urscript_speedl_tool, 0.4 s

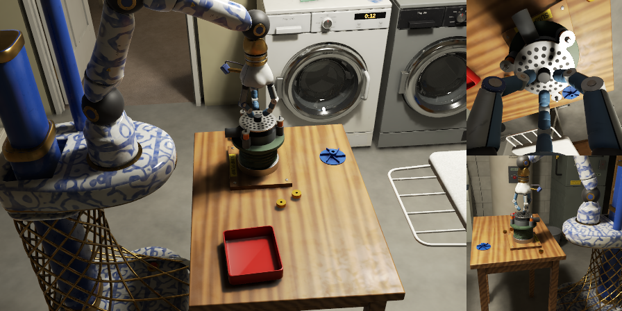R 34 777 1225, 1 100 0, 78 0 62, 29, tips 0 -22 147, 20 11 147, -20 11 147. Base. Camera 1784, -3 61 79, 100 4 0

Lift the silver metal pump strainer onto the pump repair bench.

speedl(in_tool([0.000, -0.001, 0.041, 0.00, 0.00, 0.00]), a=5)
rq_move(248)
set_thumb([0.000, 0.016, 0.000])
set_index([-0.016, -0.009, 0.000])
set_middle([0.012, -0.007, 0.000])
set_base([0.000, 0.000, 0.000])
